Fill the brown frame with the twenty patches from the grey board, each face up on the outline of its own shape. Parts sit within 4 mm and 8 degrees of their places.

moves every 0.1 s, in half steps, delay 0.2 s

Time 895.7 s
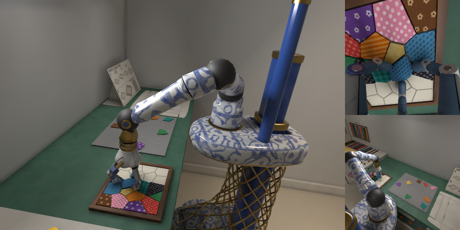C523 R469644424500600500436500577047t500467633i526515633m472515634e538540429

R499470517500502500500t500500501i503502503m499501501
R493474542500504500500
R487484571500506500500e486480517
R481488599500508500500t500500501e475480523
R478488620500510500500e463478534
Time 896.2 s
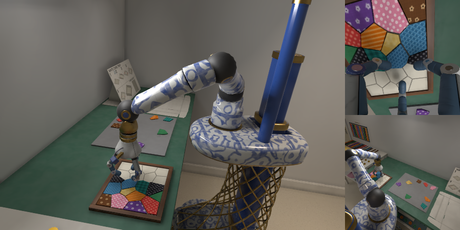C523 R467638431500600500437500578051t500466635i529517635m471517636e538536431

R477490629500512500500t500499500e458480540
R477492629500512500500e452486543
R477492629500510500500e449490545
R476496630502510499500
R477498631503512500500
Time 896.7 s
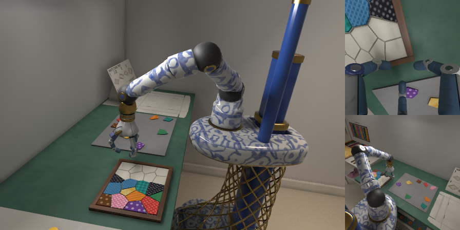C523 R462636464500600499445501584052t500466635i529517635m471517636e528530441

R479500630501512502500
R477502629500510500500e444512560
R476504630500510500500e442520562
R476506630501512502500e443524569
R479508630501512502500
